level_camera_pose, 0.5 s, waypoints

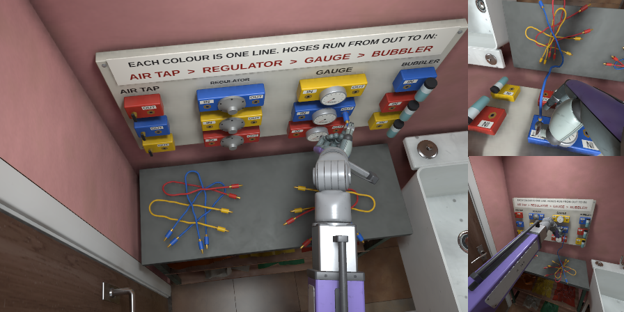R 287 938 473, 44 9 90, -17 99 -2, 11, tips 15 26 122, 15 69 123, 6 36 86, -9 31 78, -18 32 70. Base. Camera 1277, 0 92 40, 100 0 0
R572734368544509590483599498011t500500500i500500500m500500500r500500500l500500500 B500500500

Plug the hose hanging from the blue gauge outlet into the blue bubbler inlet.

R570729361543509590483599498011i500500499l501500500
